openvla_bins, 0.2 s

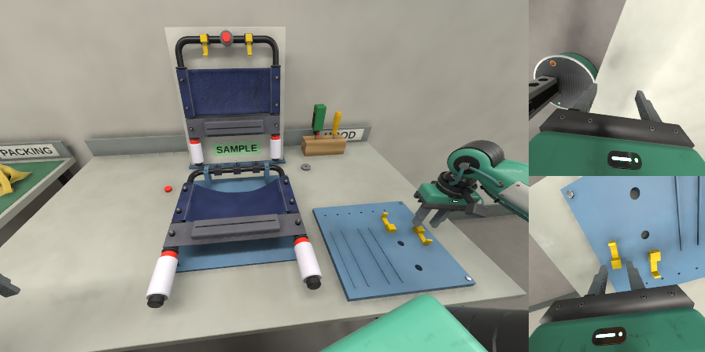R 450 128 558, 0 79 62, -100 -6 7, 36. L -481 247 359, 0 79 62, -36 -58 73, 72. Base. Head -22 38. Camera 1310, 0 -79 -62

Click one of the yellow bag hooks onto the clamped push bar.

127 128 128 128 128 128 83 128 128 128 128 128 128 167 128 128 128 128 128
